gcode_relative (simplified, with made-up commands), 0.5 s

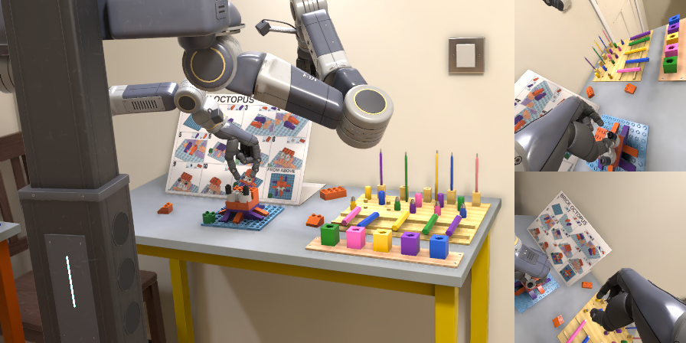R 398 -319 312, 0 0 -100, 99 17 0, 9, tips 15 30 124, 15 64 126, 6 43 74, -10 40 66, -22 40 59. L 397 -151 125, 0 0 -100, -62 79 0, 12, tips 15 -28 124, 16 -66 126, 6 -43 74, -10 -40 66, -21 -39 59. Base. Camera -1179 -675 600, 92 29 -27, 28 -96 -7

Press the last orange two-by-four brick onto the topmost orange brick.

T1 G91 G1 X8.7 Y-5.9 Z-1.8 A0.1 B0.1 C1.5 S21.3
T1 M100 (thumb) 0.1 -9.4 0.4
T1 M100 (index) -0.8 10.7 0.1
T2 G91 G1 X0.5 Y1.2 Z16.6 A0.0 B0.0 C0.0 S12.5
